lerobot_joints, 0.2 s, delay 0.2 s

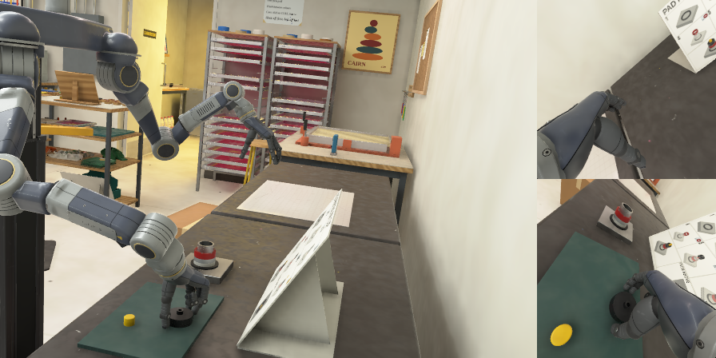R joints 46 48 -72 52 85 -68 -83, 528 -230 765, 0 0 -100, 25 97 0, 69, tips 16 5 124, 24 88 125, 6 88 125, -10 40 66, -22 39 60. L joints 67 45 -38 95 43 -93 -12, 482 436 1003, 0 0 -100, -100 0 0, 96, tips 15 12 123, 21 -106 124, 4 -106 125, -13 -107 122, -28 -104 102. Torso joints 613. Base. Camera 911 -1114 1286, -24 95 -21, 96 26 11
{"right_j1.pos": 45.8, "right_j2.pos": 48.4, "right_j3.pos": -72.3, "right_j4.pos": 51.9, "right_j5.pos": 84.8, "right_j6.pos": -68.1, "right_j7.pos": -83.0, "right_grip.pos": 71, "right_thumb_x.pos": 15.5, "right_thumb_y.pos": 4.7, "right_thumb_z.pos": 124.5, "right_index_x.pos": 23.9, "right_index_y.pos": 88.3, "right_index_z.pos": 125.5, "right_middle_x.pos": 6.2, "right_middle_y.pos": 88.2, "right_middle_z.pos": 125.3, "right_ring_x.pos": -9.9, "right_ring_y.pos": 39.9, "right_ring_z.pos": 66.1, "right_little_x.pos": -21.5, "right_little_y.pos": 39.3, "right_little_z.pos": 59.7, "left_j1.pos": 67.0, "left_j2.pos": 45.4, "left_j3.pos": -37.7, "left_j4.pos": 95.3, "left_j5.pos": 43.3, "left_j6.pos": -92.7, "left_j7.pos": -12.2, "left_grip.pos": 100, "left_thumb_x.pos": 15.0, "left_thumb_y.pos": 12.0, "left_thumb_z.pos": 123.1, "left_index_x.pos": 21.1, "left_index_y.pos": -105.7, "left_index_z.pos": 124.2, "left_middle_x.pos": 4.0, "left_middle_y.pos": -106.2, "left_middle_z.pos": 125.3, "left_ring_x.pos": -12.5, "left_ring_y.pos": -106.9, "left_ring_z.pos": 121.5, "left_little_x.pos": -28.1, "left_little_y.pos": -104.4, "left_little_z.pos": 102.2, "t1.pos": 612.6, "forward.pos": 0.0, "left.pos": 0.0, "turn_left.pos": 0.0}

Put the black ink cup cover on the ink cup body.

{"right_j1.pos": 45.8, "right_j2.pos": 48.4, "right_j3.pos": -72.3, "right_j4.pos": 51.9, "right_j5.pos": 84.8, "right_j6.pos": -68.1, "right_j7.pos": -83.0, "right_grip.pos": 57, "right_thumb_x.pos": 14.9, "right_thumb_y.pos": 11.9, "right_thumb_z.pos": 124.5, "right_index_x.pos": 23.9, "right_index_y.pos": 79.7, "right_index_z.pos": 125.5, "right_middle_x.pos": 6.2, "right_middle_y.pos": 79.7, "right_middle_z.pos": 125.3, "right_ring_x.pos": -10.0, "right_ring_y.pos": 40.1, "right_ring_z.pos": 65.4, "right_little_x.pos": -21.6, "right_little_y.pos": 39.7, "right_little_z.pos": 59.5, "left_j1.pos": 67.0, "left_j2.pos": 45.4, "left_j3.pos": -37.7, "left_j4.pos": 95.3, "left_j5.pos": 43.3, "left_j6.pos": -92.7, "left_j7.pos": -12.2, "left_grip.pos": 100, "left_thumb_x.pos": 15.0, "left_thumb_y.pos": 12.0, "left_thumb_z.pos": 123.1, "left_index_x.pos": 21.1, "left_index_y.pos": -105.7, "left_index_z.pos": 124.2, "left_middle_x.pos": 4.0, "left_middle_y.pos": -106.2, "left_middle_z.pos": 125.3, "left_ring_x.pos": -12.5, "left_ring_y.pos": -106.9, "left_ring_z.pos": 121.5, "left_little_x.pos": -28.1, "left_little_y.pos": -104.4, "left_little_z.pos": 102.2, "t1.pos": 612.6, "forward.pos": 0.1, "left.pos": 0.0, "turn_left.pos": 0.0}
